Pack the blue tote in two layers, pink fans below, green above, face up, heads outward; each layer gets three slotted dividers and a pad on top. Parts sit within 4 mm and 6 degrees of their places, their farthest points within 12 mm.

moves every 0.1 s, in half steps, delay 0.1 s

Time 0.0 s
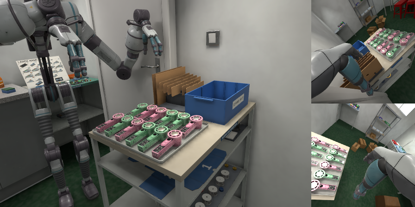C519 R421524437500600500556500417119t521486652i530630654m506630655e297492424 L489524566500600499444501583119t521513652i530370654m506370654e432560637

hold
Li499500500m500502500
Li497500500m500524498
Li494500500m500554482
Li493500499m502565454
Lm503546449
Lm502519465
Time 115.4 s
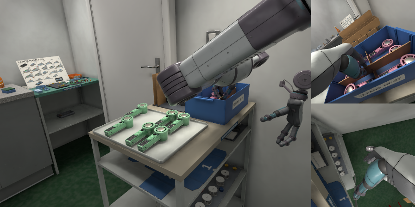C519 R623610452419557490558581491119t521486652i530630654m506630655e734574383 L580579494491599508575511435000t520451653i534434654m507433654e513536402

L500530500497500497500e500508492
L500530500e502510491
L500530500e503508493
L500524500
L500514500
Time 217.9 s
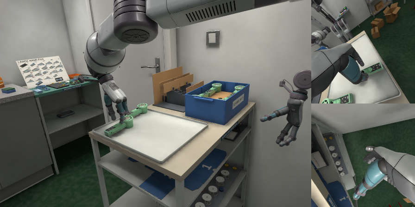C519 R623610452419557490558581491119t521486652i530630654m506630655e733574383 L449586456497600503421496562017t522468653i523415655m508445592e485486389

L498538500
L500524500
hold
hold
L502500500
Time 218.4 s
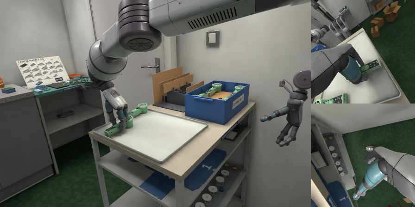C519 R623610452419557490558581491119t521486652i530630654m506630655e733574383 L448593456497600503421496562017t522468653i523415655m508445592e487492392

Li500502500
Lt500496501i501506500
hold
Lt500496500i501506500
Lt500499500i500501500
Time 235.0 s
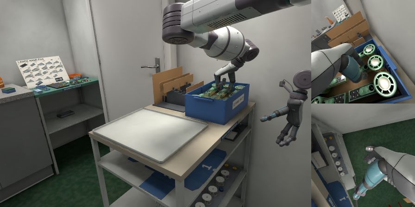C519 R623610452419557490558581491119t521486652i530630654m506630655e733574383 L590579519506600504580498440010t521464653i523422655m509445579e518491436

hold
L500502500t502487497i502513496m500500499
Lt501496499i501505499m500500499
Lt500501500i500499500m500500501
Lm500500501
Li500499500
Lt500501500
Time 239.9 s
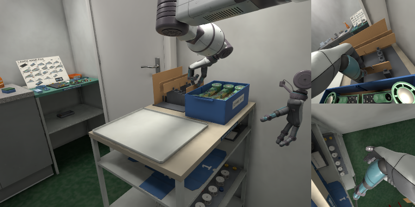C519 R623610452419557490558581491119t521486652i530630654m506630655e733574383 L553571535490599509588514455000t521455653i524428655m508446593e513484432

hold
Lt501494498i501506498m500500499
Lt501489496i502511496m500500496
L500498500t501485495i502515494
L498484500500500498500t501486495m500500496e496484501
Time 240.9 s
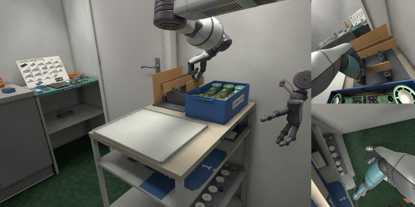C519 R623610452419557490558581491119t521486652i530630654m506630655e733574383 L553562535493599508588510454000t521451653i525433655m508446584e511478431

L525444467502548500500e453456450
L530464460501556498500m500499497e449468440
L529478458500560498500e450476436
L529488458500560498500e454482435
L530496460499562496500e458486436
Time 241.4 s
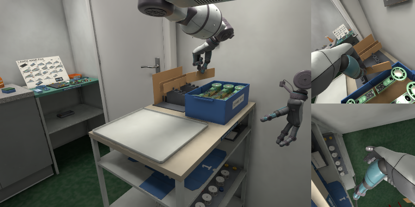C519 R623610452419557490558581491119t521486652i530630654m506630655e733574383 L560549526497599510560510421000t521451653i525433655m509445580e499468418

L530498460499562496500e461486439
L531500458499562496500e466486444
L531504458499560496500e473484449
L530502460499560496500e480476458
L532506462499562494500e487466470
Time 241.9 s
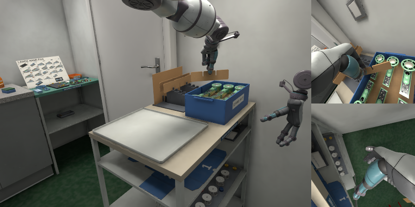C519 R623610452419557490558581491119t521486652i530630654m506630655e733574383 L569549515504599509508509401000t521451653i525433655m508445580e490464404

L530514462499558494500e494460483
L526512469499552496500
L519518477500540498500
L513524485500526498500
L506518492498512499500
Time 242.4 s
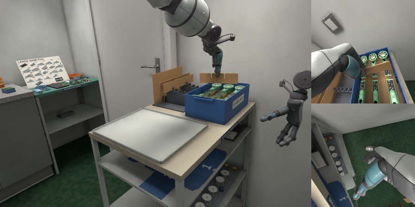C519 R623610452419557490558581491119t521486652i530630654m506630655e733574383 L576551506509599506461509408000t521451653i525433655m508445580e489454400

L501506498498504499500
L500500500
hold
hold
L501508498500502500500
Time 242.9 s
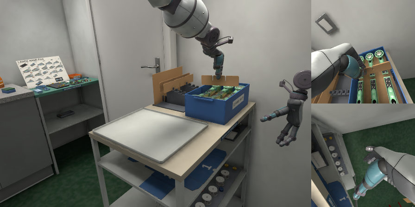C519 R623610452419557490558581491119t521486652i530630654m506630655e733574383 L577554504510599505456509411000t521451653i525433655m508445580e490453401

L501516498502504501500
L501522498
L500520500
L499514502
L499506502
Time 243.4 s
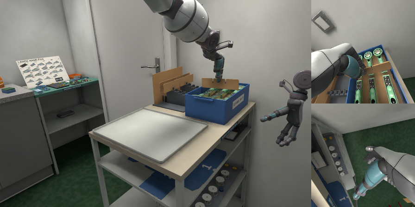C519 R623610452419557490558581491119t521486652i530630654m506630655e733574383 L577558504510599505454509412000t521451653i525433655m508445580e490456402

L501510498503500503500
L503514495506500507500
hold
L500502500
L502502500
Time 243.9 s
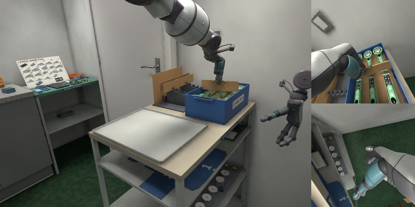C519 R623610452419557490558581491119t521486652i530630654m506630655e733574383 L577560504507599508454510412000t521451653i525433655m508445580e489460401

hold
hold
hold
L500518500501500504500
L502538500503498505500e501538506
L502552500e501546506
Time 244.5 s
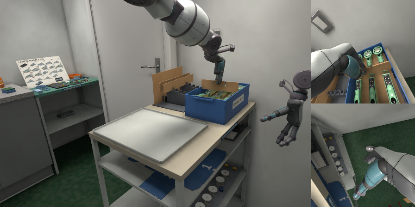C519 R623610452419557490558581491119t521486652i530630654m506630655e733574383 L577561504506599508454510412000t521451653i525433655m508445579e489462401

L500548500500500502500e501542504
L500538500e502534501
L500526500e502524500
L500512500e500512500
Le498506500
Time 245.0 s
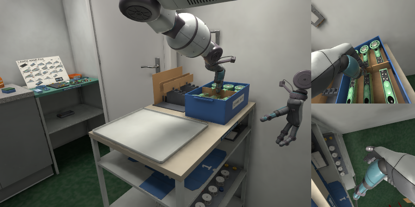C519 R623610452419557490558581491119t521486652i530630654m506630655e733574383 L578572504504600509454510412000t521451653i525433655m508445579e490471402

hold
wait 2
Lt502490497i502511496m500500499
Lt501497499i501504499
Lt500501500i500499500m500500501
Lm500500501
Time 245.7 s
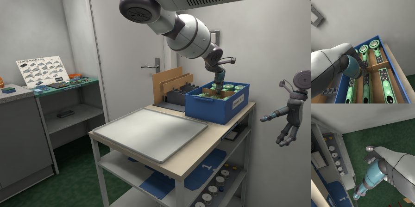C519 R623610452419557490558581491119t521486652i530630654m506630655e733574383 L578573504504600509454510412000t521452653i525432655m509445579e489472402

Li500499500
Lt500501500
Lt500502500i499498500
Lt500503500
Lt500502500
Li500499500m500500502
L500496500m500499505
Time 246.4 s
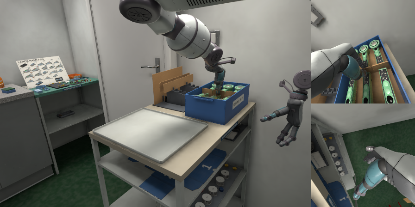C519 R623610452419557490558581491119t521486652i530630654m506630655e733574383 L578573504504600509454510412000t521455653i524430655m509444580e489472402

L500480500i500499500m500501508
L502460500496500501500m500500505
L502448501489500505500m500501506e517418527
L503450503483500508500m500501505e530400540
L503470505487500507500m500501505e523432529
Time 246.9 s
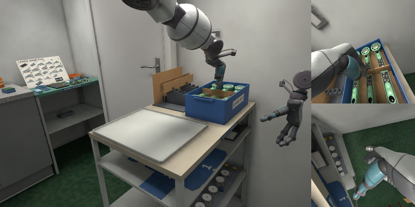C519 R623610452419557490558581491119t521486652i530630654m506630655e733574383 L578565504502600504454505411000t521455653i524429655m509445589e491463404

L503490503e511474514
hold
hold
hold
hold
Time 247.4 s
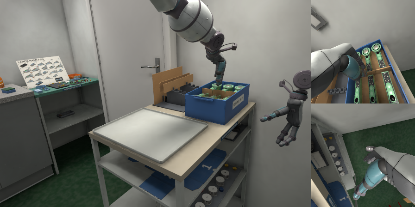C519 R623610452419557490558581491119t521486652i530630654m506630655e733574383 L577562504499600500454500411000t521455653i524429655m509446593e494455408

hold
L502500500
hold
L500500500
hold
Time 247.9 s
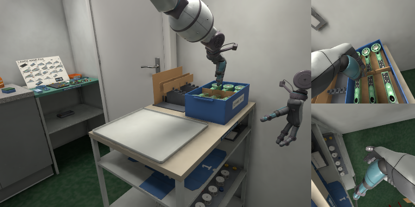C519 R623610452419557490558581491119t521486652i530630654m506630655e733574383 L578562504499600500454500411000t521455653i524429655m509446593e494455408

hold
Lt500502501i500497501m500500501
Lt500514503i500482503m499498514
Lt500534503i502465503m498488538
Lt501545500i504460500m499453555
Lt501542496i506465496m501429543
